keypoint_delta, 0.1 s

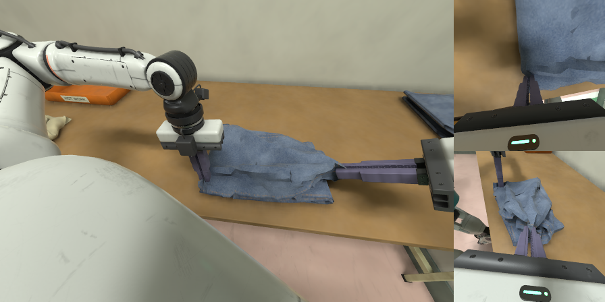R 273 294 202, -63 64 44, 57 0 82, 7. L -60 355 228, 10 99 -8, 99 -11 -12, 4. Base. Head 35 48. Camera 1184, 0 74 67, 100 0 0

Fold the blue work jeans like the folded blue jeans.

R503500499503500504497500496 L500500500495501500504500499 B500500500
